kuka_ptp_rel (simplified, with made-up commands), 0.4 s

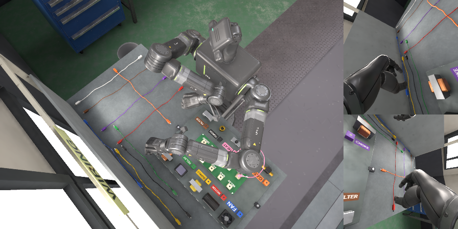R joints 132 -5 -95 114 111 -112 135, 296 -2 162, -21 -33 -92, 87 -50 -2, 16, tips 15 25 124, 15 69 126, 6 44 74, -10 40 66, -22 39 59. L joints 102 33 -79 92 84 -62 -21, 598 57 162, 36 11 -93, -27 96 1, 16, tips 15 -25 124, 15 -69 125, 6 -43 74, -10 -40 66, -22 -39 59. Torso joints 192. Base. Camera 639 244 1169, -22 -25 -94, -72 69 -1

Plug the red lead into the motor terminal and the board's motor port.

R: PTP_REL {A1 -1.49, A2 2.81, A3 -5.80, A4 -0.37, A5 15.90, A6 -1.87, A7 11.53}
R: GRIP(16.0)
L: PTP_REL {A1 -1.06, A2 -10.05, A3 -2.15, A4 -5.38, A5 -10.28, A6 5.96, A7 -1.41}
L: GRIP(15.9)
SET_base({forward -0.1, left -0.3, turn_left 0.02})
